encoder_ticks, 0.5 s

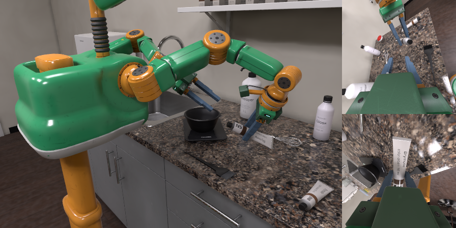R joints 112 9 117 79 72 96 154, 359 -297 128, 8 52 -85, -77 -51 -39, 34. L joints 108 4 -101 117 -134 48 -141, 337 -175 200, 42 -70 -58, -85 -6 -53, 34. Torso joints 874. Camera -282 -721 493, 58 72 -37, 77 -64 -4
3323,2148,3381,2944,2872,3145,3800,34,3277,2099,898,3376,521,2594,444,34,874

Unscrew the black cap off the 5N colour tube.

3365,2099,3414,3102,2941,3166,3915,31,3338,2057,848,3372,494,2560,312,34,874
